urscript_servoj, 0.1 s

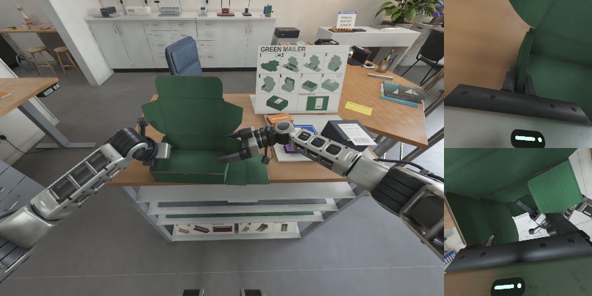R joints 51 30 -67 72 129 -53 105, 494 -2 924, -2 94 -34, -99 4 16, 109. L joints 26 39 -37 111 27 -79 40, 496 213 886, 55 -3 -84, -4 -100 0, 13. Torso joints 455. Base. Head 0 47. Camera 118 -1 1328, 68 0 -73, 0 -100 0
servoj([0.8952, 0.5226, -1.1614, 1.2548, 2.2543, -0.9293, 1.8268]) # right
rq_move(3) # right
servoj([0.4470, 0.6833, -0.6450, 1.9323, 0.4654, -1.3760, 0.6964]) # left
rq_move(225) # left
set_torso([0.455])
set_base([0.000, 0.000, 0.0000])
set_head([0.0007, 0.8186])

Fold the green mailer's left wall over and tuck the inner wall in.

servoj([0.8975, 0.5156, -1.1619, 1.2431, 2.2547, -0.9335, 1.8255]) # right
rq_move(2) # right
servoj([0.4221, 0.6761, -0.6575, 1.8938, 0.4408, -1.3246, 0.6929]) # left
rq_move(232) # left
set_head([0.0005, 0.8173])
